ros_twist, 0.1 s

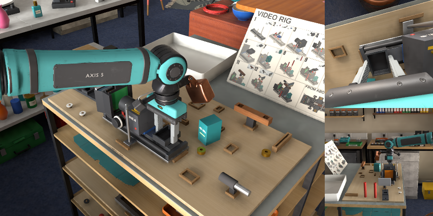R 499 -299 68, 0 0 -100, 30 95 0, 49. Base. Camera -151 -637 665, 73 39 -57, 47 -88 -1

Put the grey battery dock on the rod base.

twist: {linear: {x: 0.003, y: 0.003, z: -0.035}, angular: {x: 0.00, y: 0.00, z: 0.00}}
gripper: {position: 0.039}
cmd_vel: {linear: {x: 0.000, y: 0.000}, angular: {z: 0.00}}
